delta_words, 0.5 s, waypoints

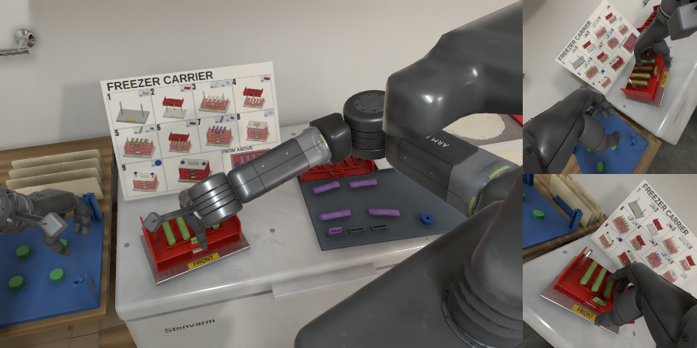R -135 677 541, -2 100 3, -43 -4 90, 45, tips 15 7 127, 22 92 128, 5 43 97, -10 40 66, -21 39 59. L -334 590 448, 0 100 0, -24 1 -97, 31, tips 15 -24 124, 23 -70 125, 6 -70 125, -10 -40 66, -21 -39 60. Base. Camera 782, 0 69 72, 100 0 0

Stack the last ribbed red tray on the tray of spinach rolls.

R up 2 open 26t501483497i493512496m501500477r500500500l500500500 L left 1 up 1 tipaway 0 open 1t500500500i501499501m500500501r500501499l501501500 B500500500
